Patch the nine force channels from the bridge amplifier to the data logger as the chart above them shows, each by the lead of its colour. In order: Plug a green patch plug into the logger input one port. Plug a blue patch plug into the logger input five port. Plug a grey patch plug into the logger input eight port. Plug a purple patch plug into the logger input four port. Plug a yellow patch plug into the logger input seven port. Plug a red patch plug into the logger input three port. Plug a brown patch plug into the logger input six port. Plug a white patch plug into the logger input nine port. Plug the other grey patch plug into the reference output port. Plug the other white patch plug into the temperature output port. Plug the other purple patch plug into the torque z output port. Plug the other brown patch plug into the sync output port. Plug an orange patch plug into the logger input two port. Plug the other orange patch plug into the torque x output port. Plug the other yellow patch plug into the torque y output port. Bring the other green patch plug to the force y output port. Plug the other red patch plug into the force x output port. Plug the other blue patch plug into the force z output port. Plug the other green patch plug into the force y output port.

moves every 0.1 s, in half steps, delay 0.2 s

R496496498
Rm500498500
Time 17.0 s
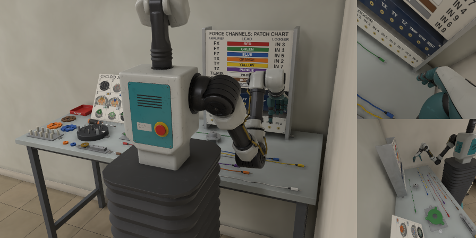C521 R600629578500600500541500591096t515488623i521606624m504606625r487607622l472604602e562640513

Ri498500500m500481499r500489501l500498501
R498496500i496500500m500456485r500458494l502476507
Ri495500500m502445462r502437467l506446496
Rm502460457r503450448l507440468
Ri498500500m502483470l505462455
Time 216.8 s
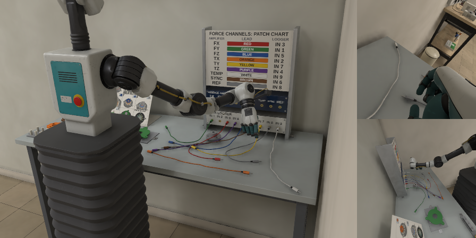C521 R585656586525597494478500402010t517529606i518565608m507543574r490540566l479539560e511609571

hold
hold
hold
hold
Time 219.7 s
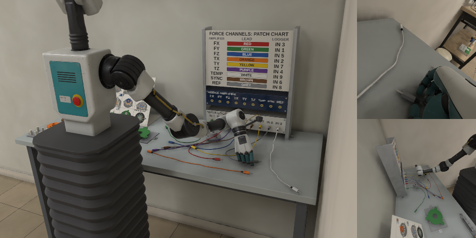C521 R578685575526597498493500400009t518530606i518565608m507543574r490540566l479539560e503626554

hold
Ri501495500
Ri501495500
Ri501495500
R498496498t500497500i500495500
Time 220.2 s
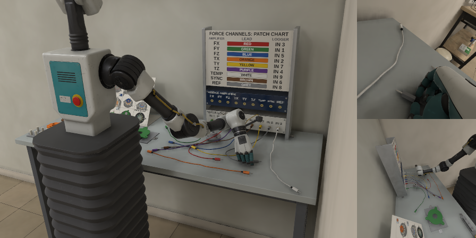C521 R578685575526597498493500400002t518534606i518559608m507543574r490540566l479539560e503626554

Rt500496500i500495500
Rt500499500i500499500
Rt500504499i500498498m500500499r500500499l500500499
Rt501508498i501496497m500500497r500500497l500500497
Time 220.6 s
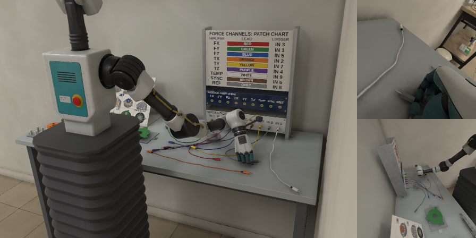C521 R578685575526597498493500400001t518532606i519554608m507543574r490540566l479539560e503626554

Rt501509496i501494496
Ri501494497m500500497r500500497l501500497
Ri501494497m500500497r500500497
Rt500507497m500500497l501501498
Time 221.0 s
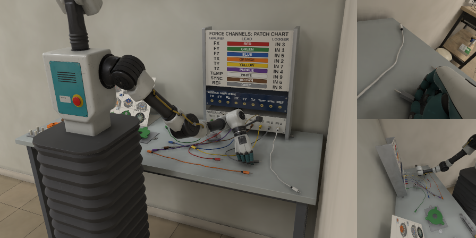C521 R578685575526597498493500400000t518536606i519553607m507543572r490540563l479539557e503626554

Rm500500497r500501497l500501498
Ri501493497m500500497l500500498
Rt501505498i501495498m500500497r500501497l500500498
R498494500t501503499i501497499m500500497l500501498
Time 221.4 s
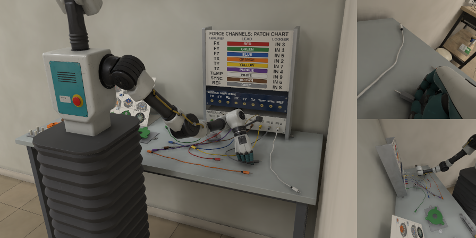C521 R578685575526597498493500400000t517536606i519552607m507543568r490540560l479540554e503626554

R496482502m500501498r500501499
R497468506r500502500
R496450518500498500500t500504498
R493436537502494500500
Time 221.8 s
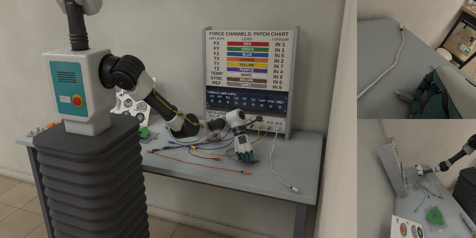C521 R578684575526597498493500400000t518536606i520552608m507544565r490541557l478541552e503626554

R489426561504486500500
R487426579504478502500
R484430592504472502500
R483432600506466501500
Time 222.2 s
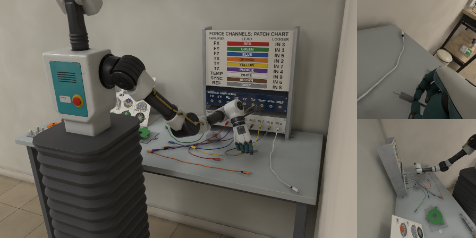C521 R577673582526597501498501400000t517536606i520552608m507544564r490543558l478541552e503625556

R479438600506462501500
R475442601506460501500
R471446597506460499500
R468450593508460497500
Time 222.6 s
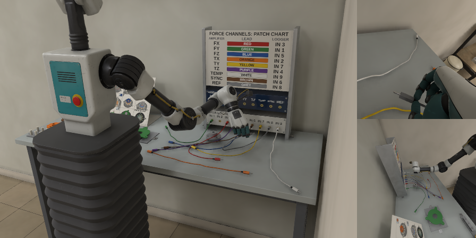C521 R574659603523597510522505403000t517536606i520552608m507544564r490543558l478541552e499622569

R464452588508458497500
R459452584508458495500
R457454576505460493500
R452456571505460491500
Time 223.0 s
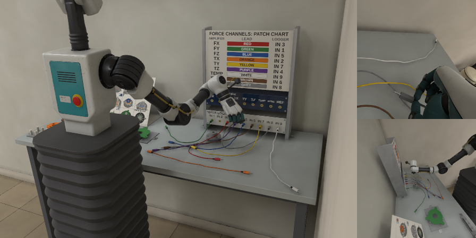C521 R568651620520596520545509411000t517536606i520552608m507544564r490543558l478541552e494621575

R448456567505458491500
R441458560505458489500
R434458552503460488500
R428462547503462486500
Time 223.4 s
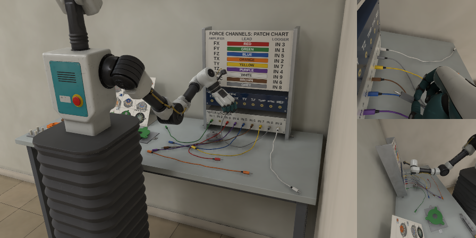C521 R560642635518594528568509428000t517536606i520552608m507544564r490543558l478541552e487621580

R421464541503466486500
R423472535503472488500i500496498m500500501l500500501
R435478532503482492500
R452484528502490496500
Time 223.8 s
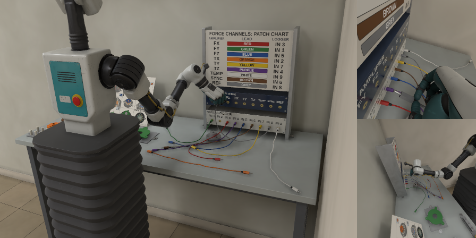C521 R544634646518592535586502450000t517536606i520552608m507544564r490543558l478541552e471626582

R476488518
R491494507
hold
hold
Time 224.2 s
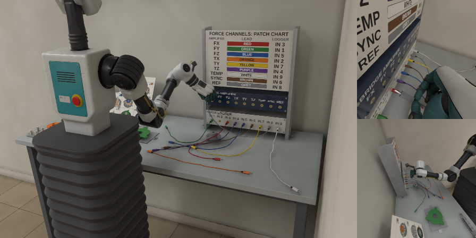C521 R537632651518591537590500456000t517536606i519552608m507544565r490543558l478541553e466625584

hold
B500498500
B500493500
B500486500
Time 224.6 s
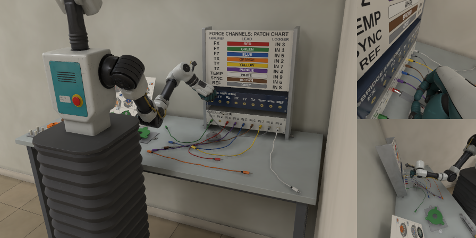C521 R537632651518591537590500456000t517536606i519552608m507544565r490543558l478541553e466625584

B500478500
B501470500
B501463500
B501458500
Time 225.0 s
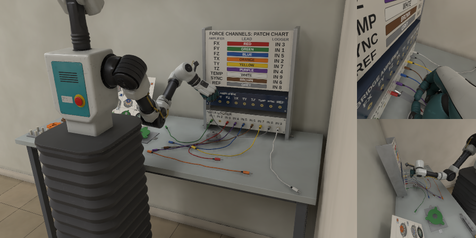C521 R541632649518591536590500455000t517536606i519552608m507544565r490543558l478541553e471625582

B500453500
B500449500
B501446500
B501444499
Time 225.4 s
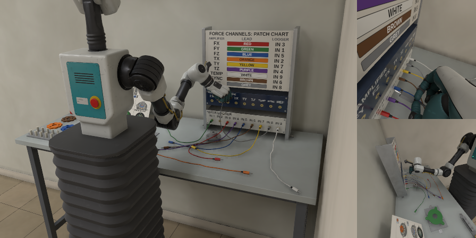C521 R557632642518591537590500455000t517536606i519552608m507544565r490543558l478541553e487625575

B501443499
B501443500
B501445500
B500446500
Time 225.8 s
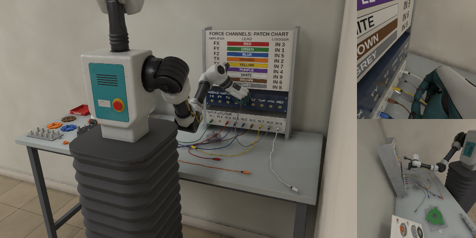C521 R579632632518591537589500455000t517536606i519552608m507544565r490543558l478541553e509625566

B500451500
B501455500
B501460500
B500466500
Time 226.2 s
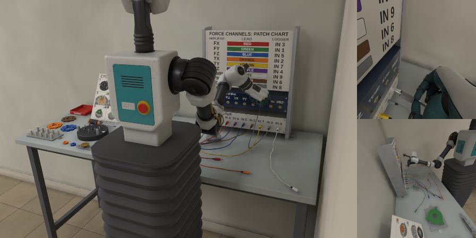C521 R600632623518591537590500455000t517536606i519552608m507544565r490543558l478541553e529625557

B500474500
B500481500
B500489500
hold
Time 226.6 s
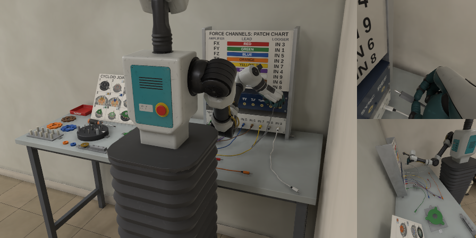C521 R615632617518591537590500455000t517536606i519552608m507544565r490543558l478541553e544625550

hold
hold
R500496498
hold
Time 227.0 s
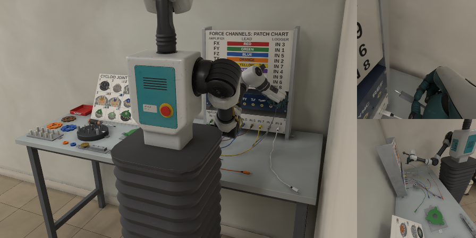C521 R616632616518591537590500455000t517536606i519552608m507544565r490543558l478541553e545625550

hold
hold
hold
hold
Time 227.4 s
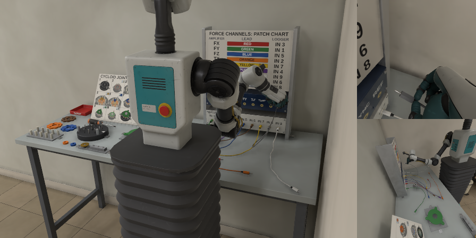C521 R616632616518591537589500455000t517536606i519552608m507544565r490543558l478541553e546625550

hold
hold
R498488498
R500480498
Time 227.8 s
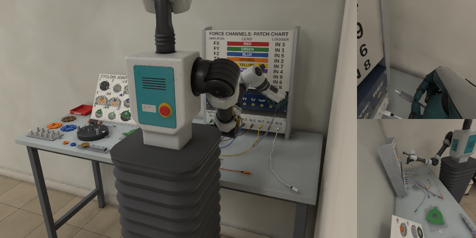C521 R616632616518591537590500455000t517536606i519552608m507544565r490543558l478541553e546625550

R500478502
R502488504
R503518506
R505546508
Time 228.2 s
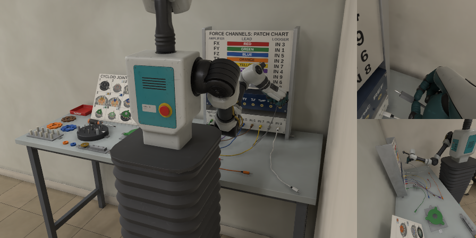C521 R616630616518591537589500455000t517536606i519552608m507544565r490543558l478541553e546624551

R505566512
R505564516
R506552518
R505534516
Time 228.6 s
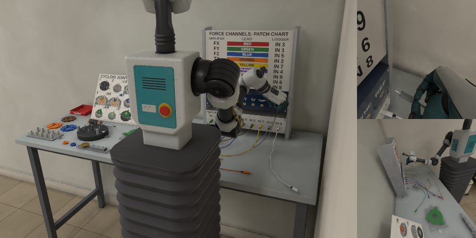C521 R618639618518591536589500455000t517536606i519552608m507544565r490543558l478541553e547626549

R503514510
hold
hold
hold
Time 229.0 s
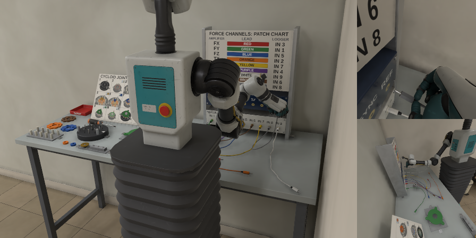C521 R619646621518591536590500455000t517536606i519552608m507544565r490543558l478541553e547625549

R500494504
R503490510500498500500
R503490514
R503494510
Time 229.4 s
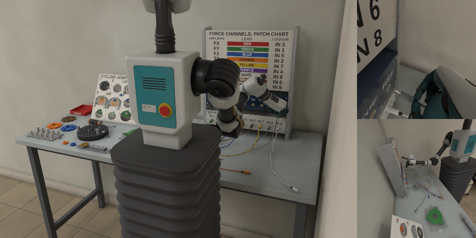C521 R619645622518591537590500456000t517536606i519552608m507544565r490543558l478541553e548625549

R501496508
R500496504
R498490502502498498500
R498484500506498497500
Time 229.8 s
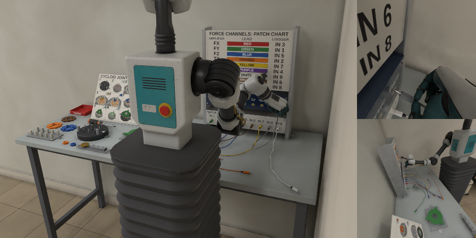C521 R620645624518591537590500456000t517536606i519552608m507544565r490543558l478541553e549623551

R496482498508496497500
R496482498508496497500t501505498
R498484500508496495500t501506497i501495497m500500499r500500499l501500499
R498484502508498495500m500501498
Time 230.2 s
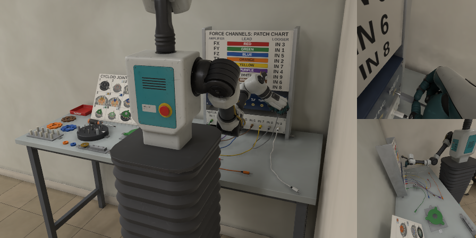C521 R620643624518590540591500458000t517536606i519552608m507544565r490543558l478541553e548624550

R498490502506498497500t501507497i501494496r500500498
R498494504i501493496l500501499
R500498504t501508496
Rt502509496i502492495
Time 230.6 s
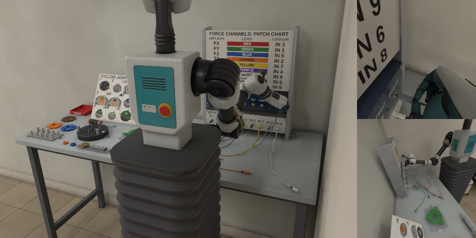C521 R621641624519588544591500459000t517536606i519553608m507545563r490543557l479541552e548625549

R498498504
hold
hold
R496496504
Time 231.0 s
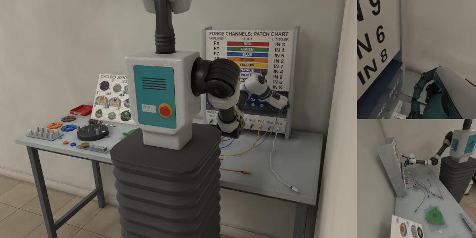C521 R621641624519588544591500459000t518536607i522553609m507545563r490543556l478542551e548625549

hold
hold
Rt500508496i498493496
Rt500507496
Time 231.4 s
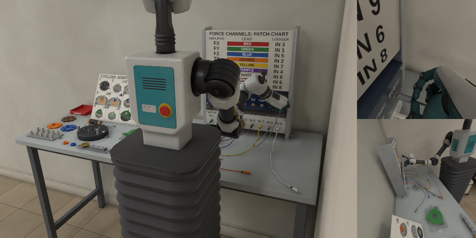C521 R621641624520588544591500459000t518536607i522553609m507545563r490543556l478542551e548625549

hold
Rt501506497
Ri500494497
hold
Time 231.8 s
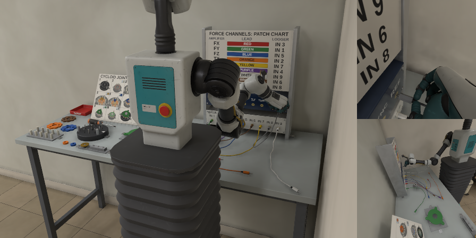C521 R621641625519587544591500459000t517536607i520553608m507545563r490543556l478542551e548625549

Rt501505497i501495497
Rt501504498m500499501r500500501l500499501
Rt501506497i501494496
R500496504t502508496i502492495
R501496508m500500499
R503496514r499500499l500501499
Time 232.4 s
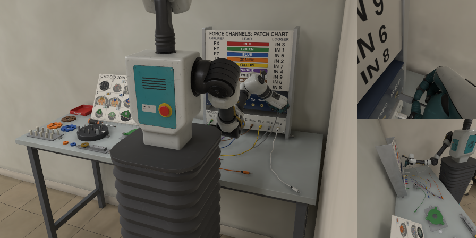C521 R621641625519587544591500460000t517536607i519553608m507544564r490543557l478541552e548625549

R502498522t501510495
R506500520t502509496i498497499
R508502519r500501499
Ri499496498
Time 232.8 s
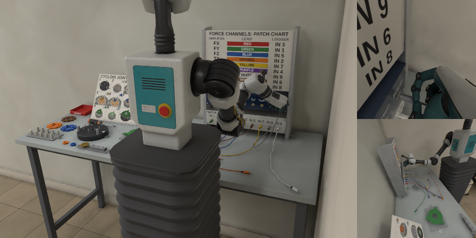C521 R621640626520587545591500459000t516538606i523547605m507544563r490543556l478542551e549624550

Rm499501500
hold
hold
R500502502t504506498i501497498m500500501r500499501l501499501
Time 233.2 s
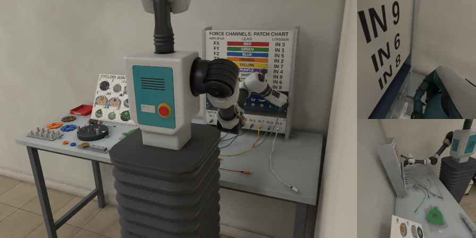C521 R622640628520587545591500459000t515539605i520549606m506545563r490543556l478542551e550622552

R498496500t503500500i499504500m500500503r500498503l501498503
R498496500t503493503i498513502m500497508r500499505l500499505
Rt502490502i498515502m500499507r500499505l500499505
Rt501490502m500499507
Ri499504500m500501504r500500502
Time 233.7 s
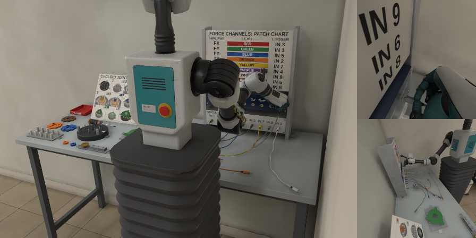C521 R622640629519588544591500459000t517536606i519557607m506543569r490542560l478540555e549622552

Rt500499500m500500503r500500502l501500502
Rr500500502
Rr500500502
R497500494r500500502l500500501
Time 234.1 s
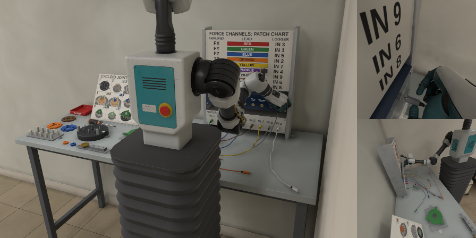C521 R622640629519588544591500460011t518528607i518564608m506544574r490541563l478540557e549622552

R497502492l500499501
R497504488r500499501
R495504490
R495506488r500499501
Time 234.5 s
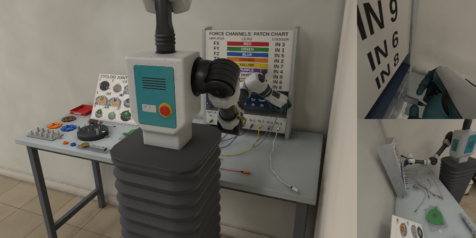C521 R622640628519588544591500460010t518529607i518564608m506543574r490541565l478539559e549623551

R495504490
hold
R498498498
hold
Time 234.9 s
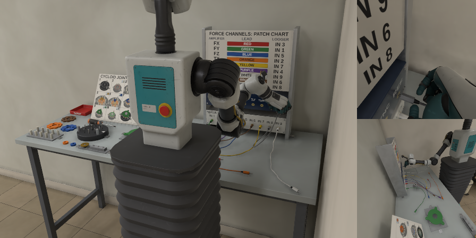C521 R621642626519588544591500460010t518529607i518564608m506543574r490540566l478539559e549625549

hold
R498496498
Rt500505500i501495500
hold
Ri501495500
Ri501495500
Rt500497499i500495500
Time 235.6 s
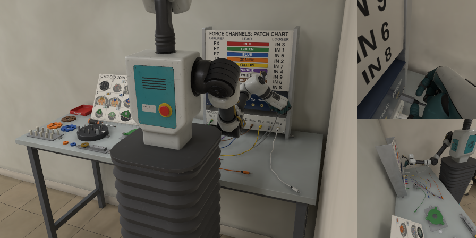C521 R621642626519588544591500460005t518533607i518561608m506543574r490540566l478539559e549625549

Ri500495500
Rt500497500i500495500
Rt500501500i500499499
Rt500505499i501497498m500500498r500500498l501500499
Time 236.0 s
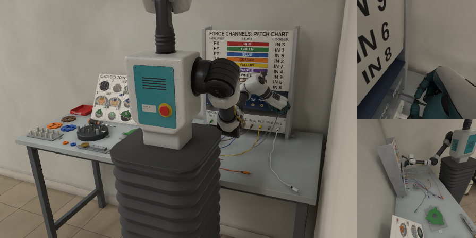C521 R621642626519588544591500460003t518531606i519555608m506543574r490540566l478539559e549625549

Rt500505500i500498500m500501500r500501500l501500500
Rt500501500i500500501
Rt500502499i500498499r500501500
Rt500505497i501495496m500500497r500500497l500500498
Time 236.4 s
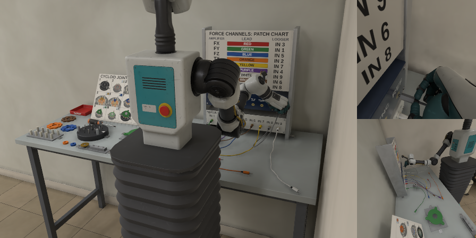C521 R621642626519588544591500459000t518534607i519553608m506544573r490540566l479539559e549625549

Rt501507496i502493495
Rm500500497r500500497l501500497
Rt501507496i501491495m500500497r500500497l501501497
Rt500508496i499491495m500500497
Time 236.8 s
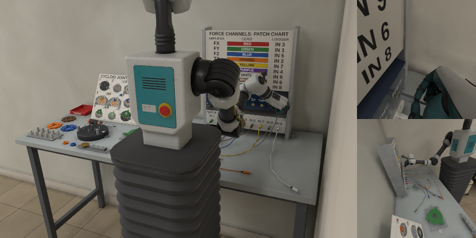C521 R621642626519588544591500459000t518535606i521553608m506544571r490541563l479539557e549625549

Rm500500497r500500497l500500498
Rm500500497l500500498
Ri495493496m500500497r500501497l500500498
hold
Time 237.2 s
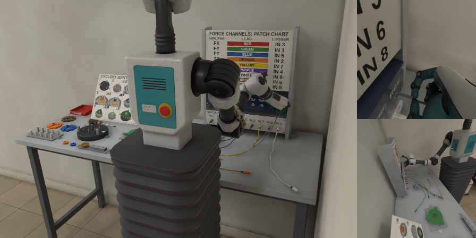C521 R622642625519588544591500459000t519534606i526552608m506544568r490541561l479540555e549625549

R494494505m500500497r500501498l500501498
R494494505
Rt501508497i500492496m500501498r499501498
R494496505
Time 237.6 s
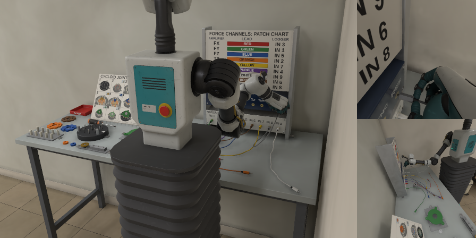C521 R621642625520588544591500459000t517535606i521552608m506544564r490542558l479540552e548625549

R492494505
hold
Rr500501499l500501500
hold
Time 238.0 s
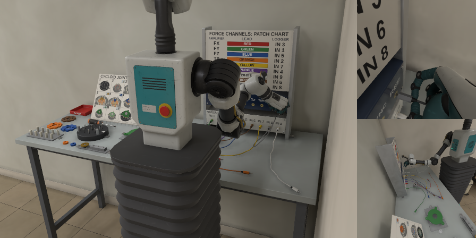C521 R621642625519588544591500459000t518535606i525551608m506545563r490542556l478541551e548625549

hold
hold
Rt501507496i496495497
Rt501507497
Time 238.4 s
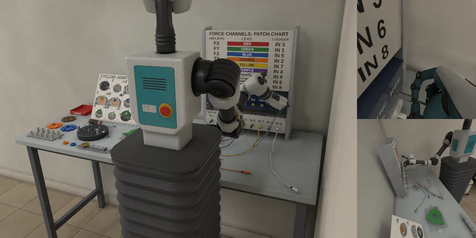C521 R621642625519588544591500459000t517535607i524549607m506545563r490543556l478542551e548625549

hold
hold
hold
Ri501496498
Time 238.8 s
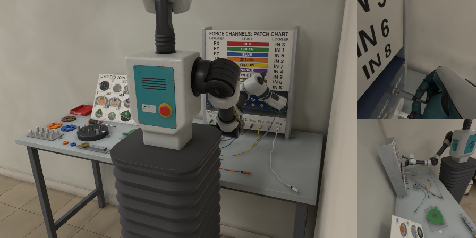C521 R620642626519588544591500459000t517538606i520549606m506545563r490543556l478542551e548625549

hold
hold
R501490506t502506497i501494496r500500501
R503490512t502507497i501493495
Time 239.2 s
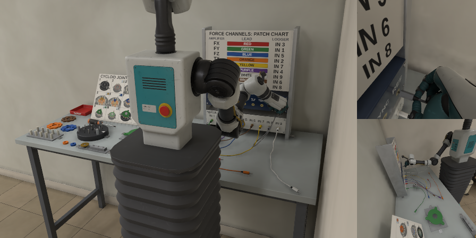C521 R620643626519588544591501459000t517538605i520549607m506545563r490543556l478542551e548625549

R503490516
R504488518r500500499
R506486520
R506486524
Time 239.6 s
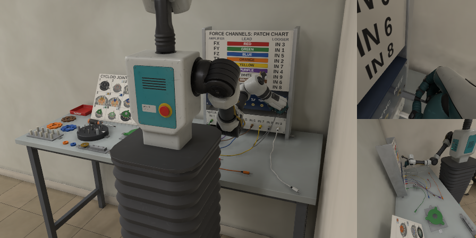C521 R621643626519588544591500459000t517539605i520549607m506545562r490543557l478542551e548624550

R506486524
Rt503507496i502492495
hold
hold
